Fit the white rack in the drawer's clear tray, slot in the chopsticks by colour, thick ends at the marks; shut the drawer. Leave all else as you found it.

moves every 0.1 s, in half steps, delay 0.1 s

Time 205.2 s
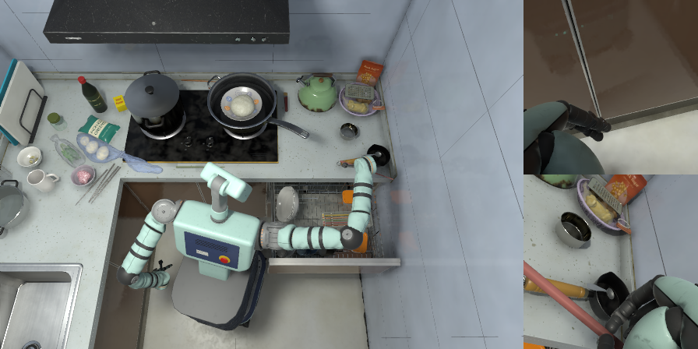C565 R611857425502599488548509587000t515532590i515548592m506537557e581818338 L365989341527578556588457518080t513510603i518411604m503411605e360876314

R505600471472480516500
R507602472476482517500
R507602472483482518500
R504604470488482518500
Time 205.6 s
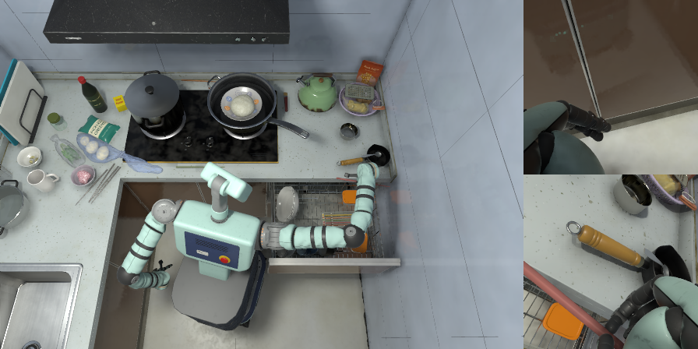C565 R612880418494595469532532589000t515532590i515548592m506537557e585825341 L365989341527578556588457518080t513510603i518411604m503411605e360876314

R501602470491480518500
R498598470493480518500
R496596473498480519500
R492596475503478518500i500498499
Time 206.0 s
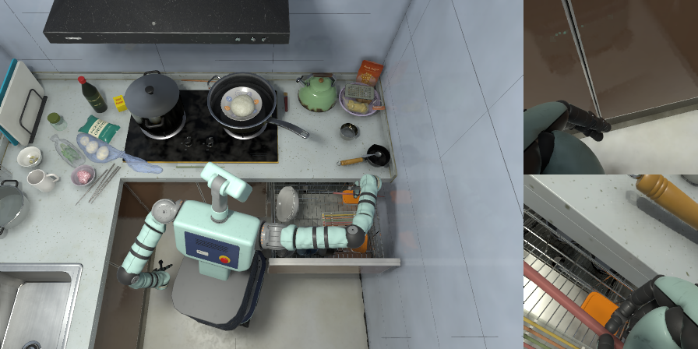C565 R612903412486591461512540591000t515532590i515548592m506537557e587834343 L365989341527578556588457518080t513510603i518411604m503411605e360876314

R490594477509478515500
R489590478513482513500
R488590483517484511500
R490590487521486509500
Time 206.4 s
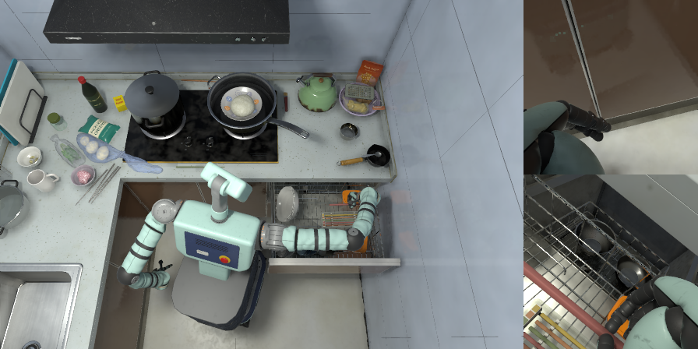C565 R610925407480592465493534594000t515532590i515548592m506537557e589846343 L365989341527578556588457518080t513510603i518411604m503411605e360876314

R493592487523490506500
R499592489526496500500
R504592488527504496500
R511588486523510493500
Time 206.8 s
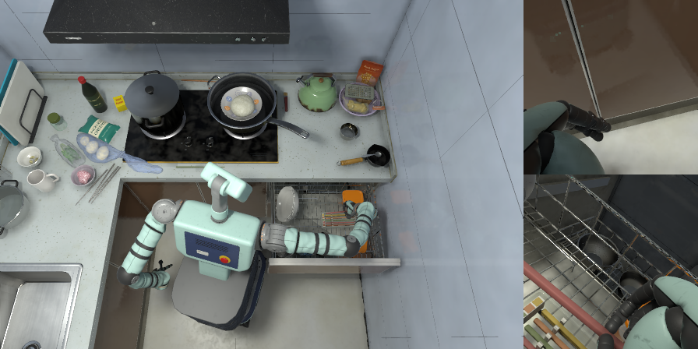C565 R610947405479596482487516598000t515532590i515548592m506537557e589862340 L365989341527578556588457518080t513510603i518411604m503411605e360876314

R515578484519514492500e474584474
R514564483515516491500e473572476
R512548484509516492500e480548484
R509528489505512494500
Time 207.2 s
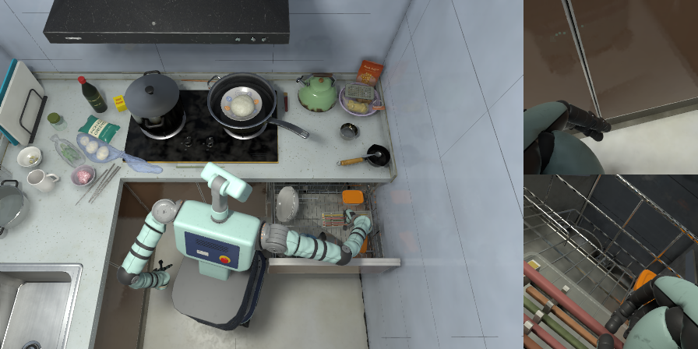C565 R613964402482598496498503600000t515532590i515548592m506537557e584879335 L365989341527578556588457518080t513510603i518411604m503411605e360876314

R505514494504506495500
R502504497
R498498499500502497500
R498496499
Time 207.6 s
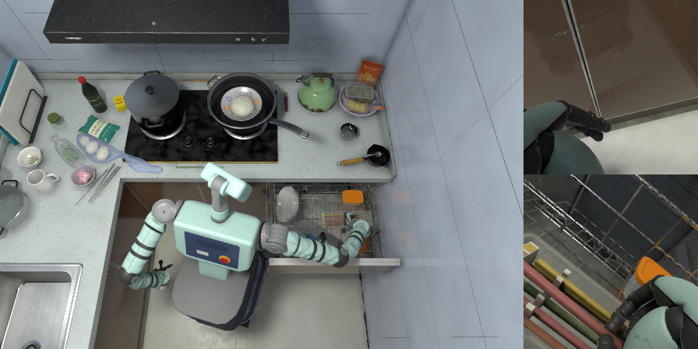C565 R614967401484599499502501600000t515532590i515548592m506537557e582884334 L365989341527578556588457518080t513510603i518411604m503411605e360876314

R498496499500500500500t500502500i501497498
hold
hold
hold
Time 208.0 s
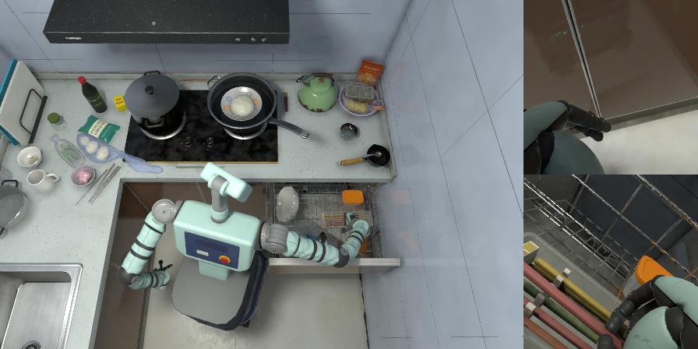C565 R614967401485599499503502600000t515531590i516548591m506537557e582883334 L365989341527578556588457518080t513510603i518411604m503411605e360876314

hold
R500494500
R501494498
hold
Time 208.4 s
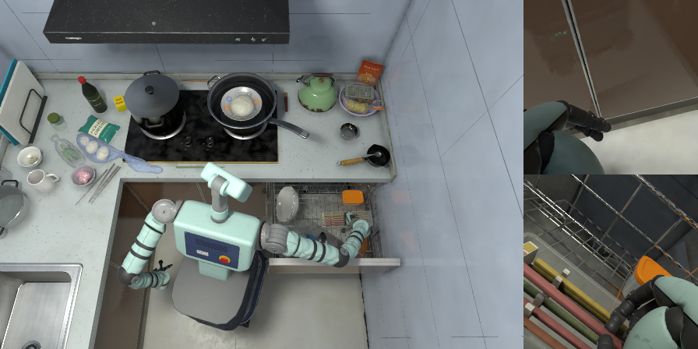C565 R614967401485599499502502600000t515531591i516548591m506537557e582883334 L365989341527578556588457518080t513510603i518411604m503411605e360876314

hold
R496502499500496500500
R494508498500494500500
R497510498
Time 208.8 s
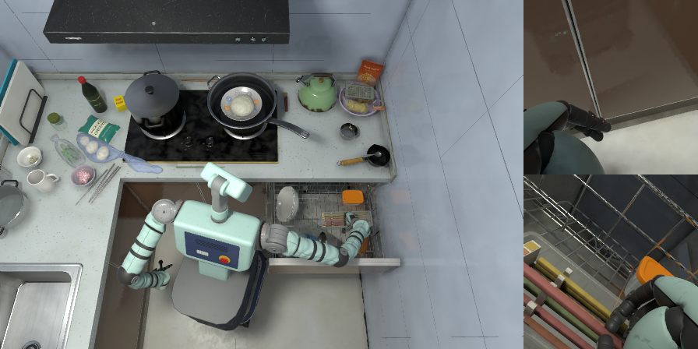C565 R614968401485599499501501600000t515531591i516548591m506537557e582884334 L365989341527578556588457518080t513510603i518411604m503411605e360876314

R497510498500498500500
R497504500
hold
R498496499
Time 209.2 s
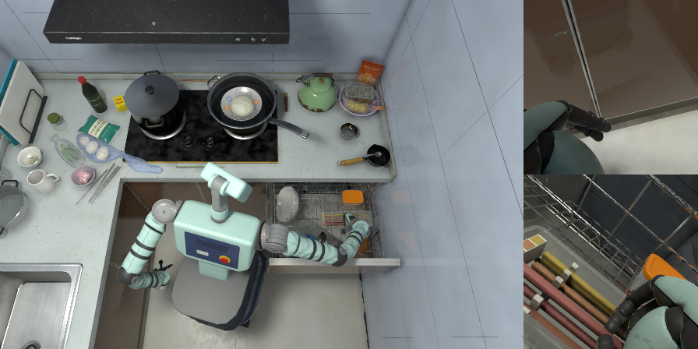C565 R614970401484599498499502600000t515531591i516548591m506537557e581886336 L365989341527578556588457518080t513510603i518411604m503411605e360876314

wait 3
Rt500501499i500499499
Rt500499500i500499500
Ri500501500
Rt500498500i500502500
